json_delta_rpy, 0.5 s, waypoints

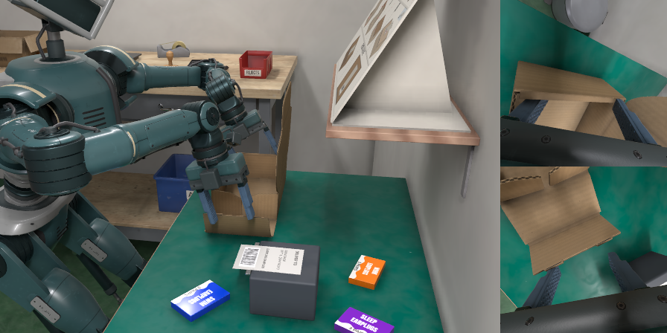R 460 -204 76, 28 -3 -96, 95 -16 28, 72. L 475 132 60, 47 -3 -88, 87 15 47, 92. Base. Camera 629 -1094 568, -13 91 -39, 99 14 -1

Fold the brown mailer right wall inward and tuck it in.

{"right": {"position": {"x": -2.4, "y": 44.9, "z": 10.8}, "rotation": {"roll": -1.2, "pitch": -6.3, "yaw": -1.9}}, "left": {"position": {"x": -2.1, "y": 1.3, "z": -18.5}, "rotation": {"roll": -0.3, "pitch": 4.4, "yaw": 0.0}, "grip": 0.82}}
